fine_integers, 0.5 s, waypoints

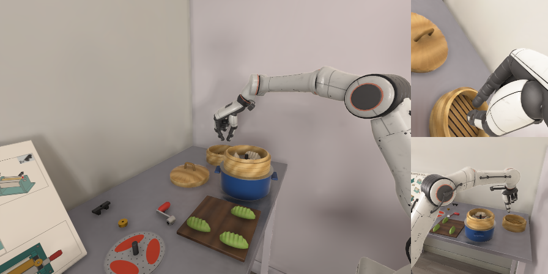R 770 -177 152, 12 -21 -97, 89 46 1, 0, tips 22 52 177, 23 81 179, 9 62 105, -14 58 94, -30 56 84. Base. Camera 228 555 428, 65 -70 -29, -73 -68 0
77024,-17745,15222,15162,24954,-1782,0,2180,5158,17711,2258,8129,17859,921,6214,10508,-1394,5760,9351,-3008,5583,8447,0,0,0

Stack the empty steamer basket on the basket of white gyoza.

81663,-21966,10096,15099,25250,-2099,0,2174,5183,17705,2253,8121,17858,879,6171,10491,-1397,5761,9344,-2973,5585,8468,6,-2,0
